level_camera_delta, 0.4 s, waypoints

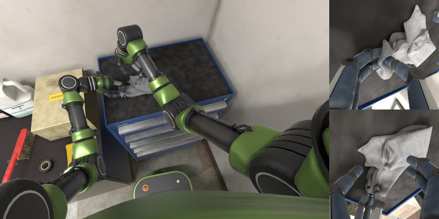R -160 634 537, 15 99 -6, 91 -16 -39, 81, tips 0 -49 146, 12 48 147, -12 49 147. L -225 681 461, 48 85 23, 76 -53 37, 0, tips 0 7 145, 12 -9 146, -12 -9 147. Base. Camera 1311, 0 89 46, 100 0 0

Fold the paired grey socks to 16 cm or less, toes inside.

R489502500500501500501t500500500i500500500m500501500 L500500500t500476486i500519491m500519490 B500500500
